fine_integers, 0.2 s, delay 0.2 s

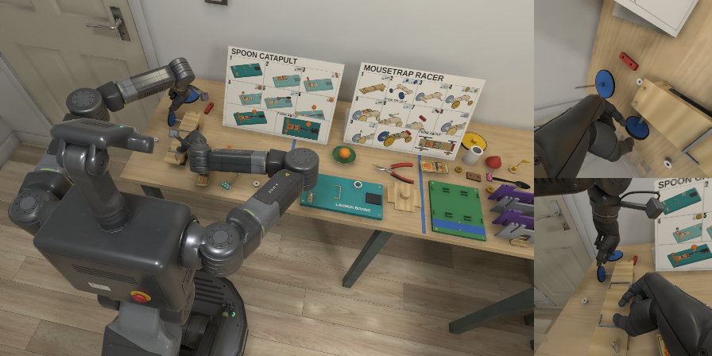R 467 59 82, 13 70 -70, 98 -18 0, 5, tips 15 32 125, 15 61 126, 7 43 75, -10 40 66, -22 39 59. L 625 145 87, -34 51 -79, -90 7 44, 11, tips 16 -29 124, 16 -66 125, 6 -43 74, -9 -40 66, -21 -39 60. Base. Camera -227 -367 1023, 55 9 -83, 20 -98 2
46732,5876,8189,-19291,-16150,-8073,500,1511,3233,12457,1538,6116,12556,660,4350,7465,-1005,3968,6577,-2174,3904,5941,62485,14487,8660,-18475,22516,9987,1121,1572,-2850,12401,1550,-6620,12514,586,-4322,7372,-950,-4022,6616,-2101,-3901,5959,0,0,0

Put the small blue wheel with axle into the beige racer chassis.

46662,5854,7768,-19338,-16197,-7997,868,750,2851,12463,1525,6104,12554,657,4343,7466,-1011,3967,6586,-2152,3907,5930,62554,16764,8934,-21026,24146,6825,565,1472,-3150,12401,1550,-6220,12514,569,-4321,7438,-952,-4030,6621,-2080,-3886,5966,-3,-4,0
